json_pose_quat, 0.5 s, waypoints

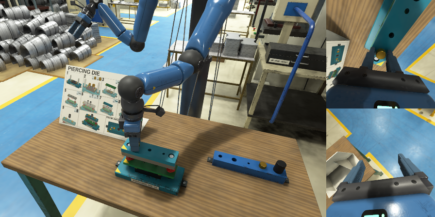R 403 -530 353, 70 -16 -69, -23 -97 0, 94. L 640 225 151, 0 0 -100, 76 65 0, 35. Base. Camera 960 608 650, -63 -52 -57, -65 76 3
{"right": {"position": [0.403, -0.530, 0.353], "rotation": [0.044, 0.915, -0.105, 0.388], "gripper": 0.094}, "left": {"position": [0.640, 0.225, 0.151], "rotation": [0.002, -0.420, -0.907, -0.001], "gripper": 0.035}, "base": [0.000, 0.000, 0.000]}

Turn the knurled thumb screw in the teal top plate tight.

{"right": {"position": [0.403, -0.530, 0.352], "rotation": [0.046, 0.915, -0.102, 0.388]}, "left": {"position": [0.641, 0.225, 0.151], "rotation": [0.002, 0.154, -0.988, -0.001]}, "base": [0.000, 0.000, 0.001]}
